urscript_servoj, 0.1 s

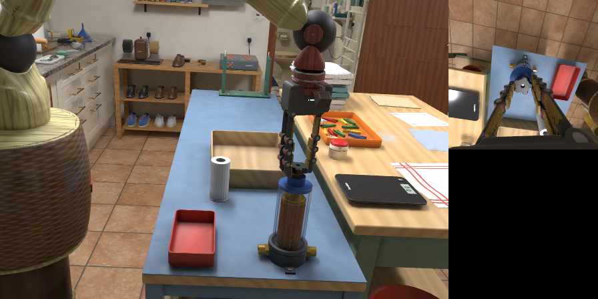R joints 31 34 22 67 0 57 -118, 645 -362 244, 0 0 -100, -100 5 0, 39. Torso joints 302. Base. Camera 241 -1096 597, 28 88 -37, 96 -28 5
servoj([0.5353, 0.5900, 0.3756, 1.1665, 0.0041, 0.9992, -2.0573])
rq_move(179)
set_torso([0.302])
set_base([0.000, 0.000, 0.0000])

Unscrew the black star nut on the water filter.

servoj([0.5333, 0.5855, 0.3785, 1.1712, -0.0032, 0.9948, -2.5398])
rq_move(197)
set_base([0.000, 0.000, -0.0002])
